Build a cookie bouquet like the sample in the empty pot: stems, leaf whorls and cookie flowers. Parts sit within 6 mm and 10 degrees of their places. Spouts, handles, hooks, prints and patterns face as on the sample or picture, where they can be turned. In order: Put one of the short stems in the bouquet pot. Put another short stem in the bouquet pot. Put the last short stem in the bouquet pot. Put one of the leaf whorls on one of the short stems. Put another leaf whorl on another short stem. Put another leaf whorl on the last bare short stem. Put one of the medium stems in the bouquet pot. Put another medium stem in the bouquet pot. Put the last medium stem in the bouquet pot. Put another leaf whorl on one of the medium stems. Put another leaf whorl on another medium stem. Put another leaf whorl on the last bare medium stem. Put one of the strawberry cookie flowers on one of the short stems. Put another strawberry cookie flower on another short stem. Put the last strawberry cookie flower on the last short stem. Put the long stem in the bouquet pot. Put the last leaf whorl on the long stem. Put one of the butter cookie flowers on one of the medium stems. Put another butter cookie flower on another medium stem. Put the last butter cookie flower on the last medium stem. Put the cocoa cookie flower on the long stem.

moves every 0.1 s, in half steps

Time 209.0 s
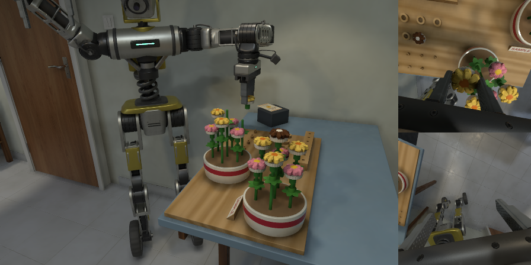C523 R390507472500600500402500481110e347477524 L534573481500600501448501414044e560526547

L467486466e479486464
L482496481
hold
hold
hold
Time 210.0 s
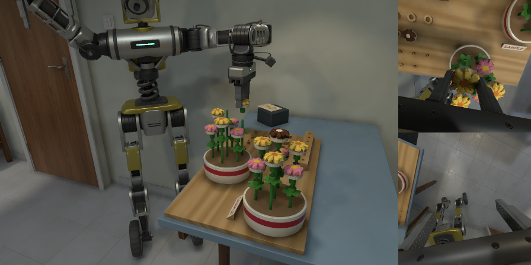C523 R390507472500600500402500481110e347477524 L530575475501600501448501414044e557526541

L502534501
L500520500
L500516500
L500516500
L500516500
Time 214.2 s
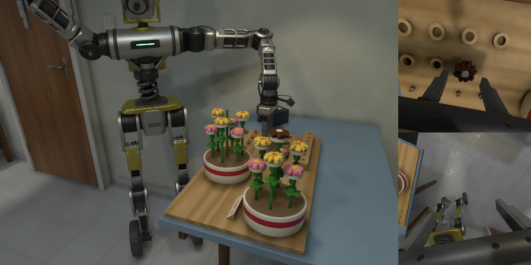C523 R390507472500600500402500481110e347477524 L564623523500600500449500414057e568534586

L497518498
L498530499
L500538500
L500534500
L498522499e502500482
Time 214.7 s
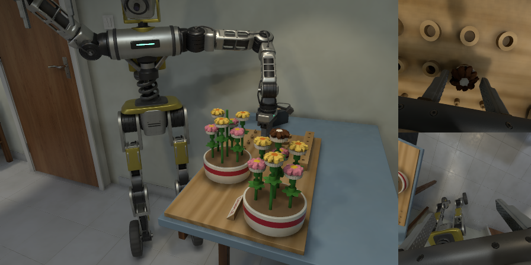C523 R390507472500600500402500481110e347477524 L564631522500600500448500414057e568536583

L500510500e499496490
hold
hold
hold
L500500500500500500496
hold
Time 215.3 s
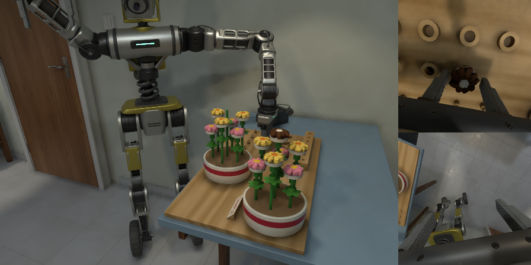C523 R390507472500600500402500481110e347477524 L564632522500600500449500414054e568536581

L500500500500500500496
hold
L500500500500500500496
hold
L500500500500500500496
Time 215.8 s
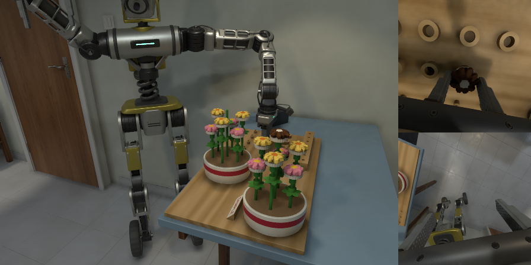C523 R390507472500600500402500481110e347477524 L564632522500600500448500414046e568536581

hold
L500498500500500500496
L500486500
L498466499
L494440494
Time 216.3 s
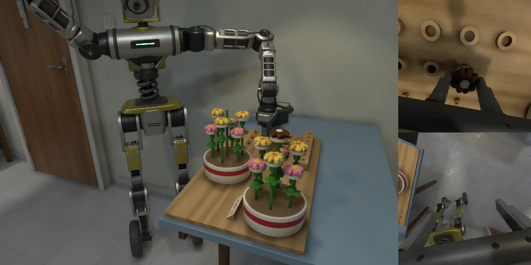C523 R390507472500600500402500481110e347477524 L563628522500600500448500414044e568535583

L487418487
L473410472
L460412459
L451418450
L448422448
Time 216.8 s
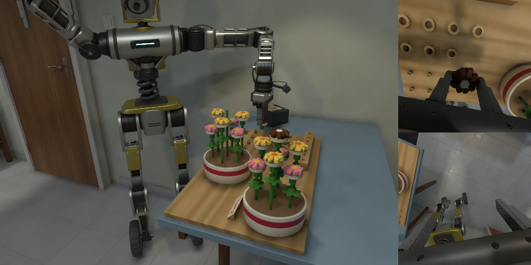C523 R390507472500600500402500481110e347477524 L555605514500600500449500414044e568532582

L448424445
L444426443
Re502500501 L443428442e492482430
L443430442
L444430440
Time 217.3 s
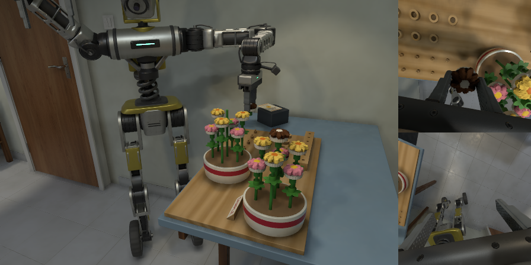C523 R390507472500600500402500481110e347477524 L540584498500600500448500414044e567529565

L442432439
L439434440
L439434440
L442438439
L446448444
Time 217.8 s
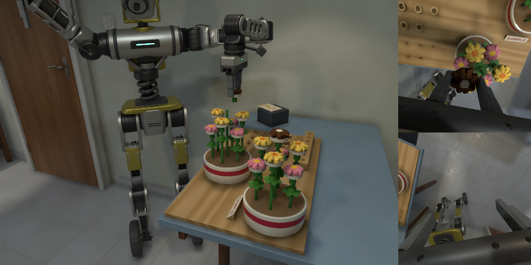C523 R390507472500600500402500481110e347477525 L523565481500600500449500414044e558522543

L459466458
L473484472
L489496488
hold
hold
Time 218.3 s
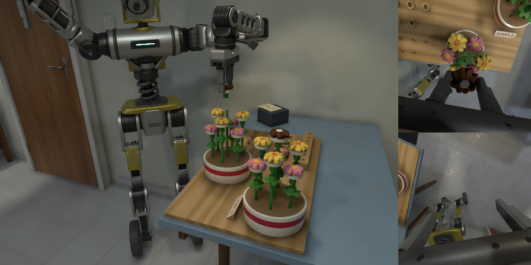C523 R390507472500600500402500481110e347477525 L517561474500600500449500414044e552520536

hold
hold
L504510498
L508522496
L507534497499500502500
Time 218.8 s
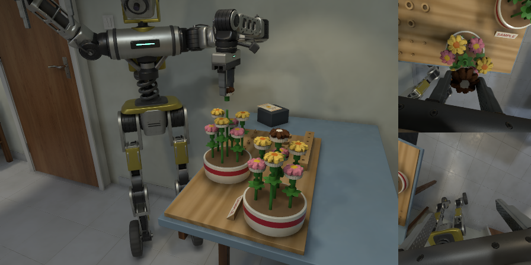C523 R390507472500600500402500481110e347477525 L518564474499600500449500414044e552521536

L504540498
L501532498497500501500
L500522500
L500516500
L500516500
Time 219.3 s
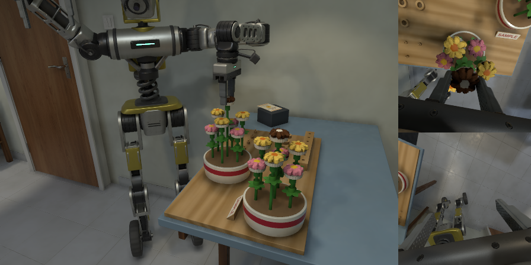C523 R390507472500600500402500481110e347477525 L518571474499600498449498414044e554524537

L500518500
L500520500
L500520500
L500520500
hold
